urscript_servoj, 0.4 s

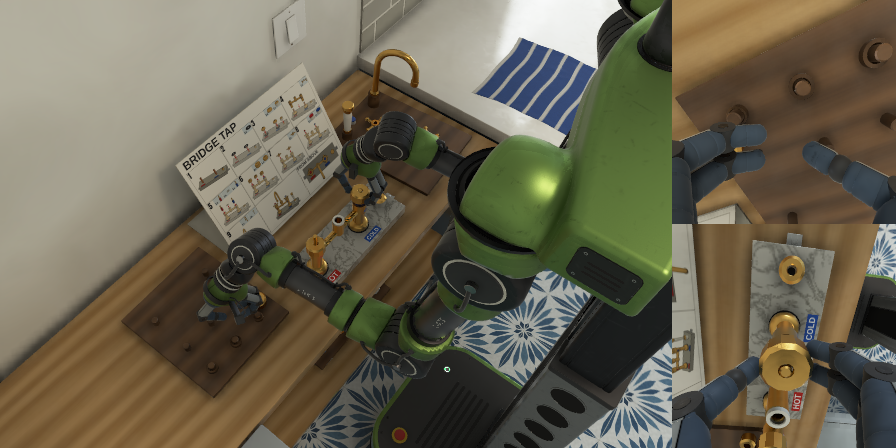R joints -27 0 117 -10 -77 -166, 472 -43 160, 0 0 -100, -98 -21 0, 37, tips 0 -27 145, 12 27 147, -12 26 147. L joints 7 5 93 -33 -75 -123, 528 334 59, 0 0 -100, 48 88 0, 28, tips 0 23 129, 12 -22 130, -12 -22 131. Torso joints 780. Base. Camera -10 644 1262, 35 -44 -83, -78 -62 0
servoj([-0.4699, -0.0055, 2.0343, -0.1722, -1.3510, -2.9019]) # right
rq_move(180) # right
set_thumb([0.000, -0.027, 0.145]) # right
set_index([0.012, 0.027, 0.147]) # right
set_middle([-0.012, 0.026, 0.147]) # right
servoj([0.1220, 0.0873, 1.6260, -0.5756, -1.3047, -2.1520]) # left
rq_move(199) # left
set_thumb([0.000, 0.023, 0.129]) # left
set_index([0.012, -0.022, 0.130]) # left
set_middle([-0.012, -0.022, 0.131]) # left
set_torso([0.780])
set_base([0.000, 0.000, 0.0000])

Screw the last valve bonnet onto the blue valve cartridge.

servoj([-0.4930, -0.0186, 1.9695, -0.2677, -1.3050, -2.7503]) # right
rq_move(211) # right
set_thumb([0.000, -0.012, 0.141]) # right
set_index([0.012, 0.013, 0.143]) # right
set_middle([-0.012, 0.013, 0.143]) # right
set_index([0.012, -0.021, 0.130]) # left
